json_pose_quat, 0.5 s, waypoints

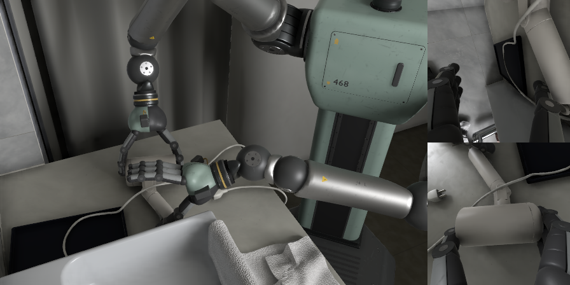R 390 -443 43, 47 27 -84, 50 -87 0, 125, tips 0 -70 145, 23 68 146, 0 72 146, -23 68 146. L 535 -370 91, 49 -81 -31, 6 39 -92, 126, tips 0 72 146, 23 -74 147, 0 -74 147, -23 -74 147. Camera 1114 -13 798, -73 -27 -63, -36 93 1
{"right": {"position": [0.390, -0.443, 0.043], "rotation": [0.071, -0.927, -0.247, -0.272], "gripper": 0.125, "thumb": [0.000, -0.070, 0.145], "index": [0.023, 0.068, 0.146], "middle": [0.000, 0.072, 0.146], "ring": [-0.023, 0.068, 0.146]}, "left": {"position": [0.535, -0.370, 0.091], "rotation": [0.231, -0.115, 0.802, -0.538], "gripper": 0.126, "thumb": [0.000, 0.072, 0.146], "index": [0.023, -0.074, 0.147], "middle": [0.000, -0.074, 0.147], "ring": [-0.023, -0.074, 0.147]}}

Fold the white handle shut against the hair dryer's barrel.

{"right": {"position": [0.390, -0.445, 0.042], "rotation": [0.071, -0.928, -0.243, -0.273], "gripper": 0.110, "thumb": [0.000, -0.025, 0.151], "index": [0.023, 0.039, 0.150], "middle": [0.000, 0.045, 0.153], "ring": [-0.023, 0.039, 0.150]}, "left": {"position": [0.478, -0.335, 0.089], "rotation": [0.231, -0.162, 0.807, -0.519], "thumb": [0.000, 0.080, 0.143]}}
